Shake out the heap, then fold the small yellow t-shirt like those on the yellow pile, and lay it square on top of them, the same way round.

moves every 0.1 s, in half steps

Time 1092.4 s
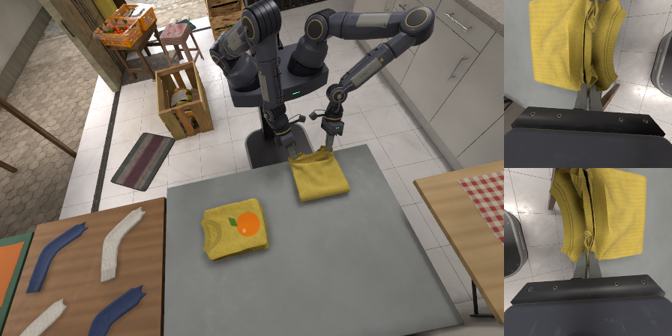C558 R511722390530586459519452414004e488594425 L547722398490586450481548586004e613629452

hold
L497498503
R498498501500500500500
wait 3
R499498503500500500512 L498498501500500500512
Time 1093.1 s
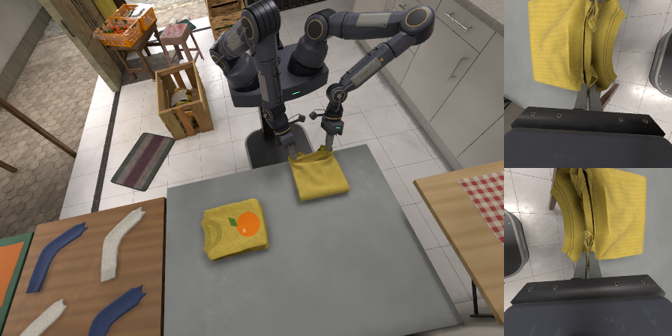C558 R510722391530586459519453414004e488594425 L547722399490586451481547586004e613628452

hold
hold
hold
hold
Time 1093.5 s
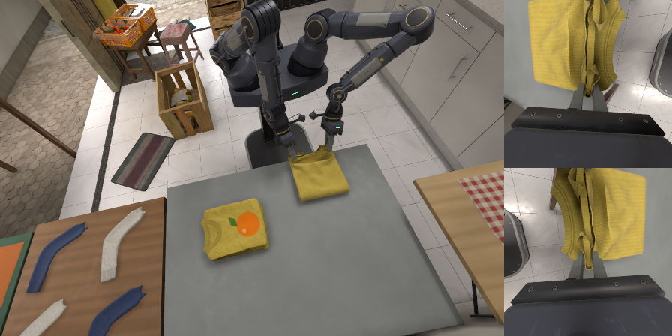C558 R510722391530586459519453414016e488594425 L547722398490586451481547586016e613628452

hold
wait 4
R499500503500500500507 L499500503500500500507
R498502505500500500520 L499502507500500500520
R497504508 L496504511
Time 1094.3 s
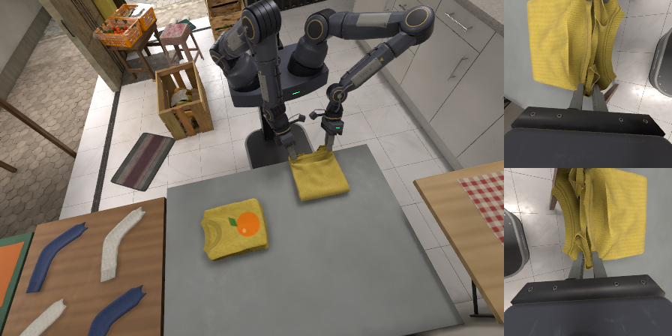C558 R510722391530586459519453414016e488594425 L547722399490586451481547586016e614629452

R495504513500500500534 L495504513500500500534
R495504513 L495504513
R496506515500500500540 L496506515497500499530
R494506516497500499540 L496506515
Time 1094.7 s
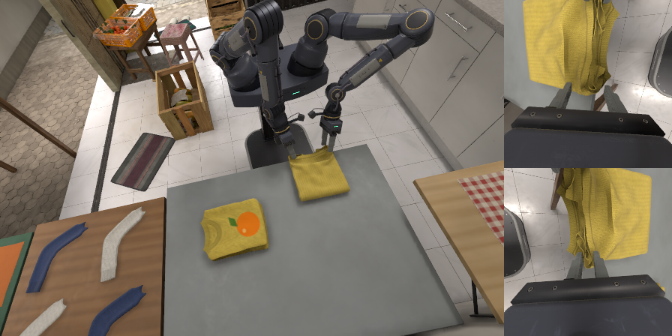C558 R510724394530586459519453414027e490595426 L546724402490586450481548586063e614631452

R495506518497500499540 L495506518497500499515
R495508518497500499540 L495506518
R496510515497500499531 L496510515498500501504
R497510508495500498500 L497512508496500500500
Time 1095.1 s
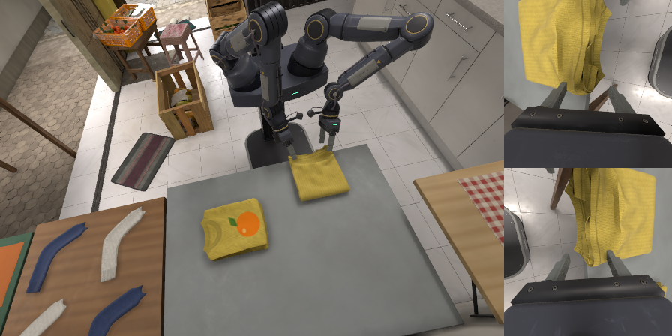C558 R509725397531585457518451415077e493597426 L545725405490585449481549585080e615634453

R499512503493500499500 L499512503492500497500
R498514501490500498500 L498514501489500496500
R499518498488500497500 L500516500488500497500
R497520499488500497500 L500520500488500497500
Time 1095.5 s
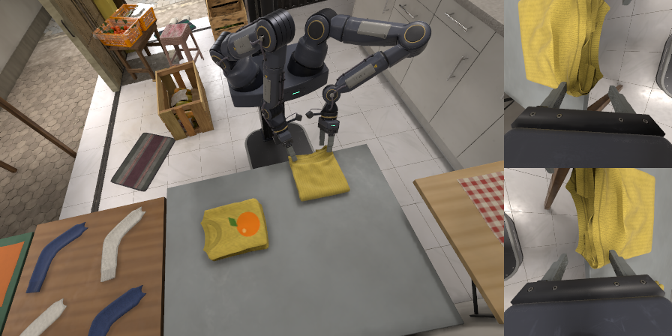C558 R509729396532581451517444419079e498602426 L545729405491581443482555581080e617642454

R500520500488500497500 L500520500488500497500
R498518501490500498500 L497518499490500498500e508548512
R498514501 L496514502e506540513
R498506501497500499500 L498508501497500499500e506520508
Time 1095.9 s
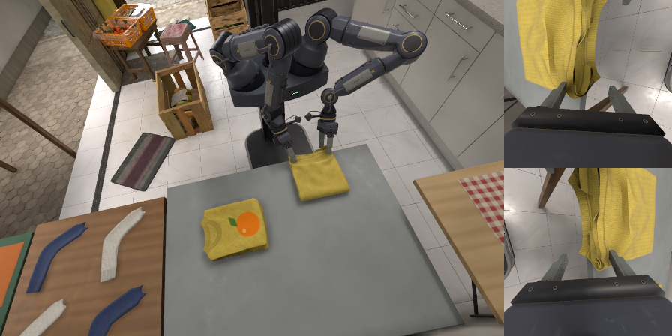C558 R509732396533578447517440422079e502609425 L545732404492578438483560578080e618651456

L498502501
hold
hold
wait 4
R498502501 L496502502
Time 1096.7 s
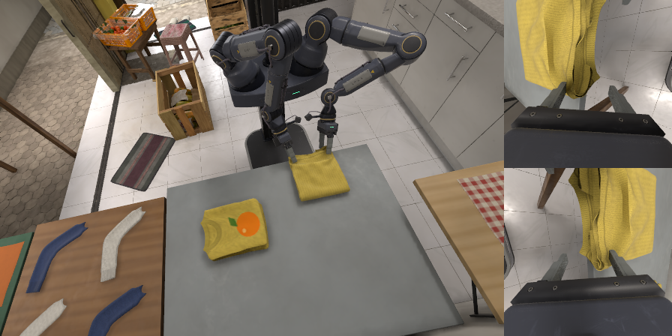C558 R509733396533578447517440422079e503610425 L545733404492578438483560578080e618652456

R497506503 L496506502
R497506503 L497506503503500501500
R498504505503500501500 L498504505
R497502508 L499500507e501508506
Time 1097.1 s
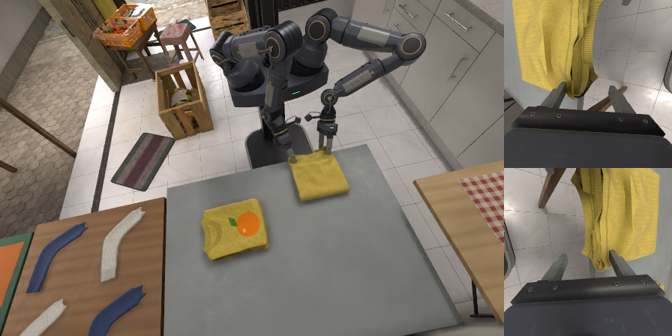C558 R509734397533578447517440422079e503611425 L545734405492579439483560579080e618653456

R496500511 L498500510e505514511
R495498513 L497498512e507520516
R495500513 L495498513e505524517
R497498512 L495498513e506526519
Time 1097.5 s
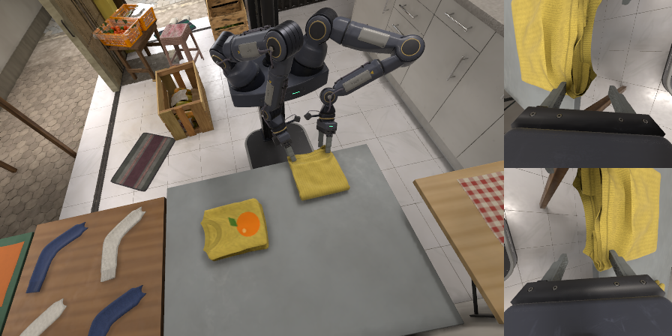C558 R509734399533579448517441421079e504611426 L545734407492579439483559579080e619657459

R496500511 L496500511e505524517
Le503516512
hold
hold
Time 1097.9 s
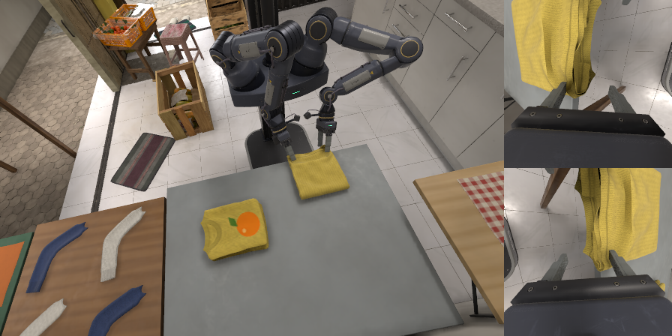C558 R508734400533579448517441421079e504611426 L544734408492579439483559579080e620660461

L498498501502500499500
R499498503 L498498501
hold
hold
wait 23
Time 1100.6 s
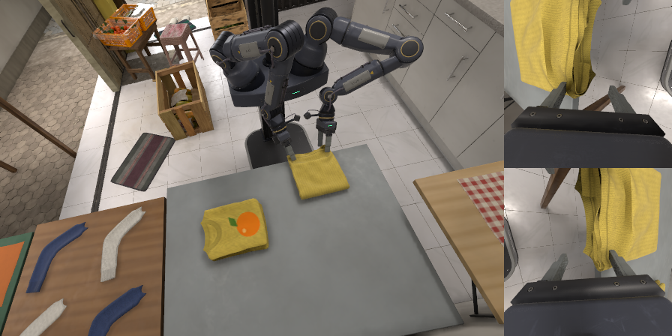C558 R508734400533579448517441421079e504611426 L545734408492579439483559579080e620659461

R498494501 L498494501
R498490501500500500504 L499490503500500500503
R498488501 L497486503
R498488501500500500518 L496488502498500501517
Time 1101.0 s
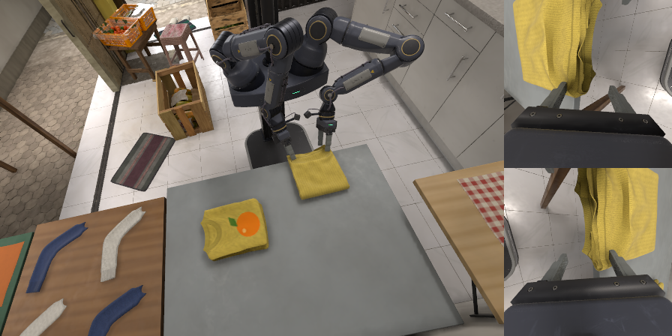C558 R508732400533579448517441421079e504610426 L544732408492579439483559579080e620658461

R499492503 L496492502
R497496503499500498530 L499496503497500499530e501510506
R497498503497500499500 Le503524516
L498498501497500499500e504536524
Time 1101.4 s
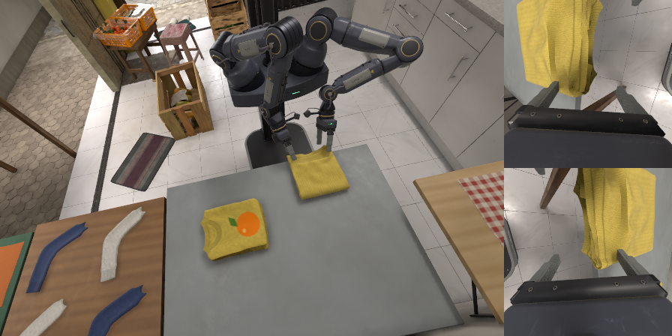C558 R508731400533578447517440422109e504609427 L544732408492578438483560578110e620660463

R501498497 L498498496e503524516
R501498488497500499500 L501498488e499508503
R504496479 L504498479
R505498472 L506498469497500499500
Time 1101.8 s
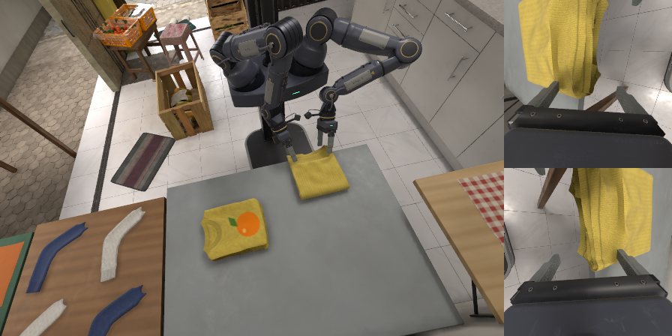C558 R509731397533577446517439423109e504609427 L545732405492578438483561578110e621663464

R507496462 L506494460
R505498458 L508496455
R505498463497500499500 L506496460
R505498472 L506498469
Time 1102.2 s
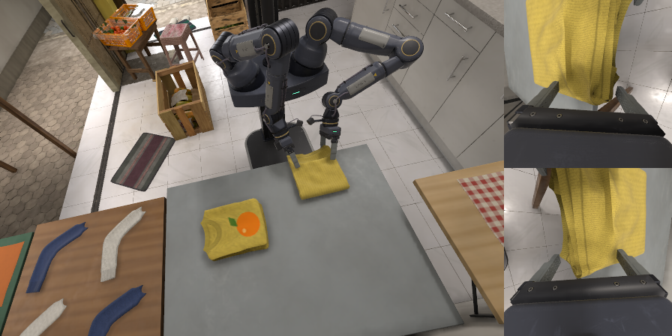C558 R511731389533577445517438423109e501608424 L547731396492577437483561577110e620660461

R501498487 L502498484
L500498496
R498498501
hold
R499498503500500500497 L498498501500500500497
R502502504 L494502501
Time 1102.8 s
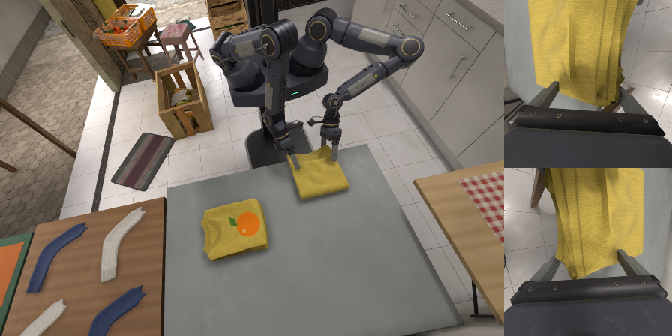C558 R511731388533577445517438423109e500608424 L547731395492577437483561577110e619659460

R505504502 L491504500499500498488
R505504502500500500488 L489504500
R504500505500500500490 L492500501500500500491
R501496508500500500490 L494496505
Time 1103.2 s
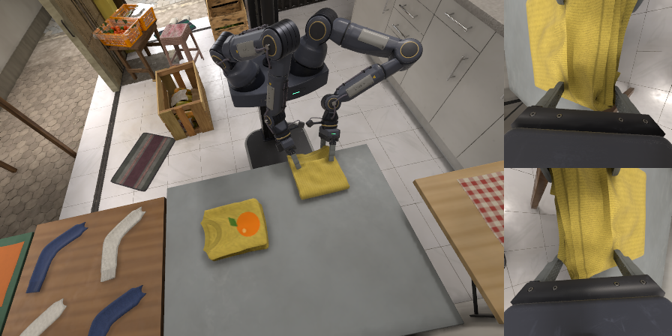C558 R512732388533577445517438423097e501609425 L546732395493577437484562577089e618660459

R498492510500500500490 L495492509500500500490
R496490511500500500492 L495490513
R497490512500500500490 L495490513500500500490
R497492512500500500490 L495492513500500500490
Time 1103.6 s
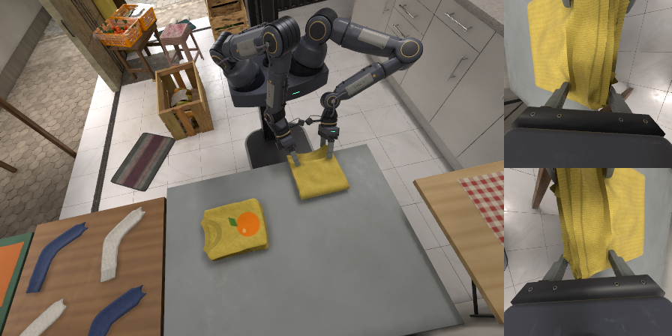C558 R512730390533577445517438423077e502607426 L545730397493577437484562577069e619660459

R496496511500500500490 L497496512500500500492
R496498511500500500492 L497498512
R495498513500500500490e498502496 L495498513500500500490
R497498512499500498490 L495498513500500500490
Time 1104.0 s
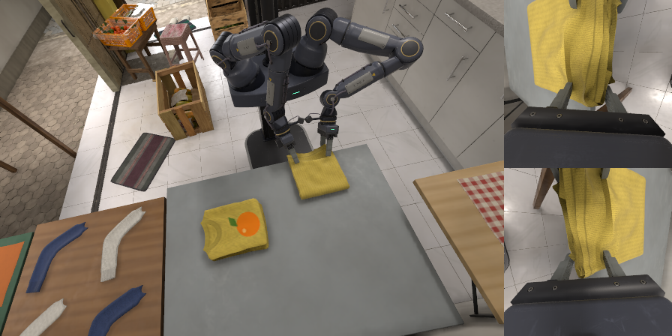C558 R512730393533577446517438423057e502607427 L545730399492577437483561577059e619660460

R495500509499500498490 L496498511500500500490
R495500509500500500492 L497498508500500500488
R496498506500500500492 L496498506500500500490
R499500503 L497502503
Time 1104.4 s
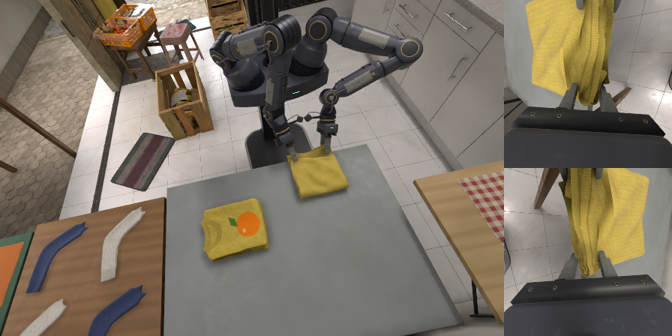C558 R511730394533577445517438423039e502607426 L544730401492577437483561577039e619660460

R499504498 L498504501
R498506496 L500504500
R498504496 L500504500
R499502498 Le500510504
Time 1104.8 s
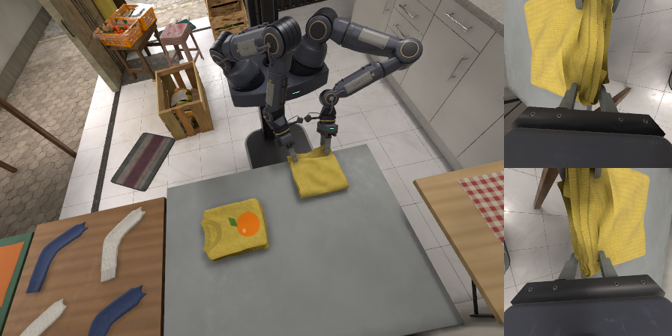C558 R511731393533577445517438423039e502608426 L544731400492577437483561577039e619661460

hold
hold
hold
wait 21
R497500503 L497500503
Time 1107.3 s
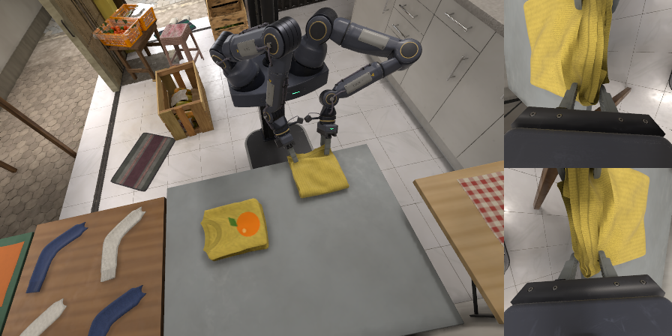C558 R511731393533577445517438423039e502608426 L544731400492577437483561577039e619662461

R498500505 L496500506
R497500508 L495500509
R496498511 L496498511
R495500513 L496498511
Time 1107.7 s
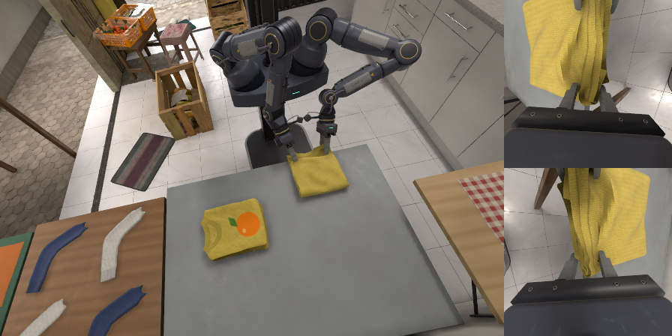C558 R511731395533577445517438423039e503608426 L544731402492577437483561577039e619662461

R495500513 L496500511
R496500511 L498500510
R497498508500500500494 L497500508499500498494
R499498503 L499496503
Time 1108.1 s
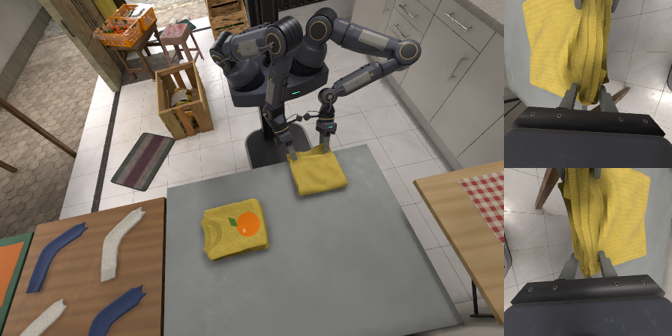C558 R511731397533577445517438423039e503609427 L544731404493577437484562577039e619663462

R499496498500500500490 L499494498500500500490
R499494494 L500494496
R499494494500500500490 L498494496500500500492
R500494496500500500491 L498494496
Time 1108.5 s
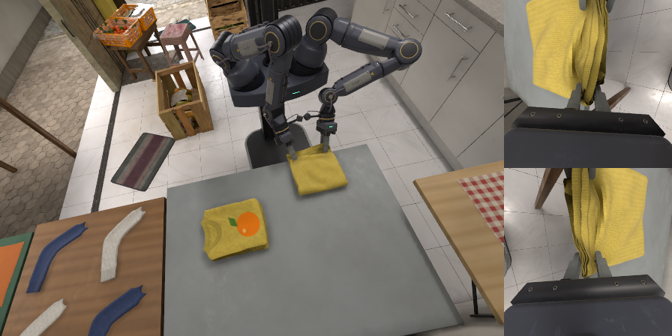C558 R511730395533577445517438423021e503608427 L544730402493577437483562577022e619662461

R498494496500500500490 L498494496500500500493
R498494496 L499494494
R498494496500500500492 L500496496500500500494
R499494494 L500494496
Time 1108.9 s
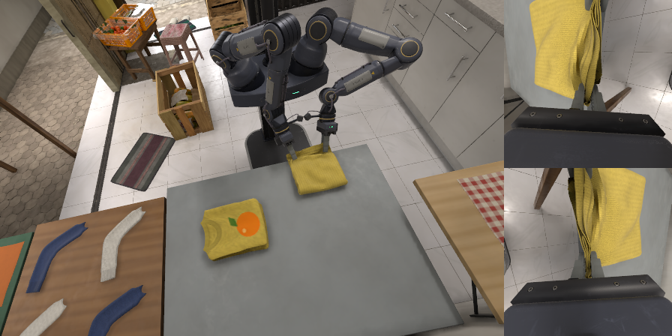C558 R511729394533577445517438423010e502606427 L544729401493577436483562577011e620661461

R500496496 L498496496
hold
hold
hold
R498498501500500500495 L500498500500500500494
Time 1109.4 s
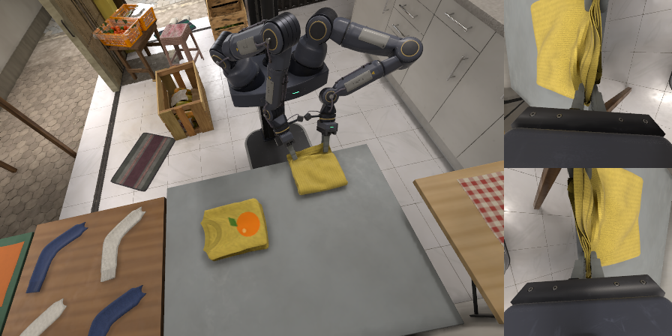C558 R511728394533577445517438423009e502606427 L544729401493577436483562577011e619660461

R498498501500500500495 L500500500500500500494
R498500501500500500495 L498500501500500500494
hold
hold
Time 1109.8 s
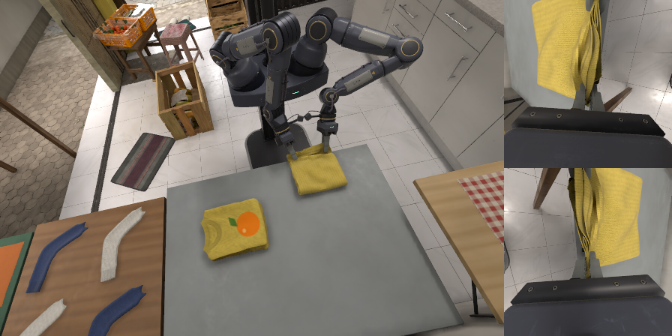C558 R511728393533577445517438424006e502606427 L544728401493577436483562576008e620660461

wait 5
R497494503 L499494503
R496486502 L498486501
R498474501 L498474501
R499466498 L497466499
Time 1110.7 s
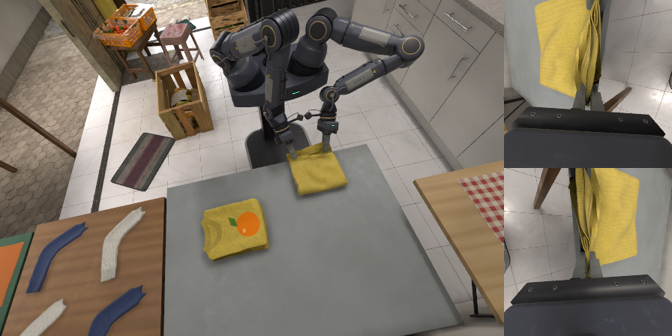C558 R511726394533577445517438423006e500603428 L544726401492577437483562577008e620657460

R500458496504500500500 L498458496504500500500
R499456494509502500500 L499456492507500501500
R501452488512502501500 L501450487510500502500e498440490
R503452483512500501500 L502450484512500503500
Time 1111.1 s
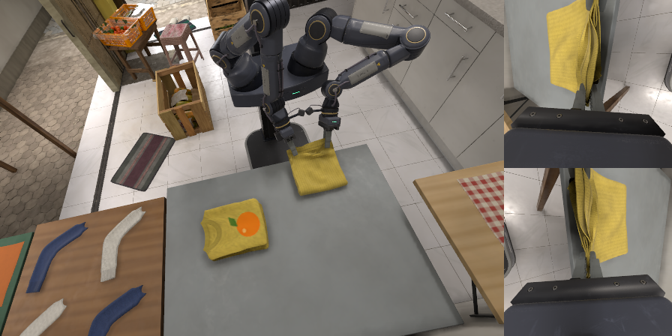C558 R512717392532580449517443420006e493592431 L545717399492580440483558580008e620647458

R504448479512500501500 L502448479512500503500
R504446474512500503500 L502446475512500503500
R506446473512500503500 L504446474512500501500e489440496
R505450476512500503500 L505450476512500503500
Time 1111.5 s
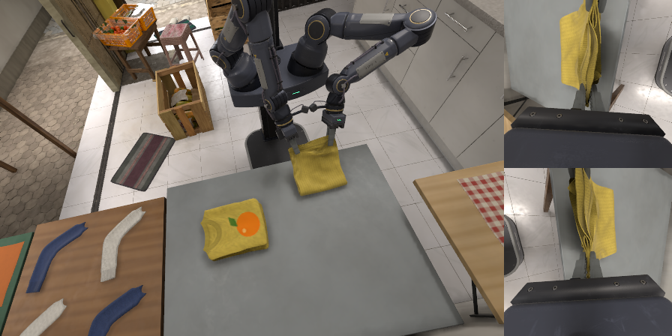C558 R513706387531585457518450415006e481582434 L546706394490585448482550585008e618633457

R504454479517500503500 L503452477518498505500
R504454479524500505500 L503452477524498505500
R503454477527500506500 L502454479527500506500
R503454477527500506500 L504456479527500508500
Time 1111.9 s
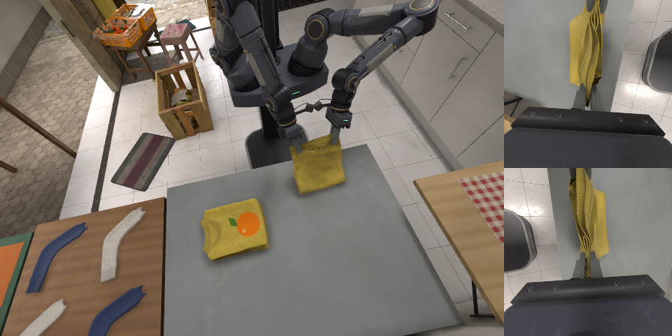C558 R514698382528590468519462410006e469578433 L546698389488590459480539590008e615623456

R504454479527500506500 L504456479527500508500
R504456479528500505500 L503454477529500507500e481500471
R505456476529500507500 L503456477529500507500e478506466
R505458476528500505500 L503458477527500506500e476506465
